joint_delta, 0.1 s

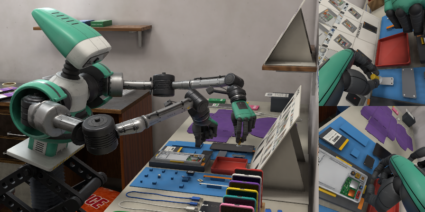R joints 99 26 -73 76 104 -73 -40, 595 0 69, 0 1 -100, 6 100 1, 4, tips 18 33 106, 18 61 108, 7 43 71, -10 41 62, -22 40 56. L joints 101 25 -70 50 101 -69 -41, 716 108 74, 1 -6 -100, -47 88 -6, 5, tips 16 -36 125, 25 -56 126, 6 -56 125, -10 -43 56, -22 -41 51. Torso joints 129. Base. Camera 907 -1483 614, -29 92 -25, 96 29 -2

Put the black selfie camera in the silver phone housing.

R509535496560483515587500t500500500i500500500m500500502r500500501l500500501 L485473497453500521461495t502489497i498507497m500505498r500500500l500500500 B500500500
